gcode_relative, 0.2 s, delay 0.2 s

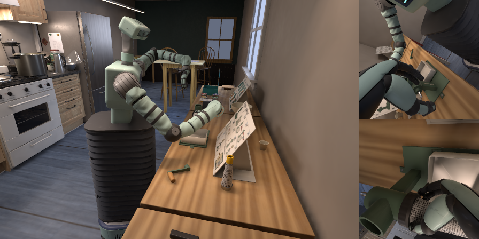R 441 -18 149, -44 90 -1, 0 -1 -100, 41, tips 3 16 103, 22 71 105, 5 68 104. L 403 238 272, 22 -9 -97, 39 92 0, 45, tips 13 -10 104, 20 -68 106, 6 -68 105. Base. Camera 186 -1186 598, 11 92 -37, 99 -11 2

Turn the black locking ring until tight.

T1 G91 G1 X0.4 Y-0.2 Z0.3 A0.2 B0.3 C-0.1 S29.5
T1 M100 (thumb) -0.8 -7.8 1.3
T1 M100 (index) 0.3 4.2 0.6
T1 M100 (middle) -0.3 3.4 1.3
T2 G91 G1 X0.0 Y0.0 Z0.0 A0.0 B0.0 C0.0 S45.1
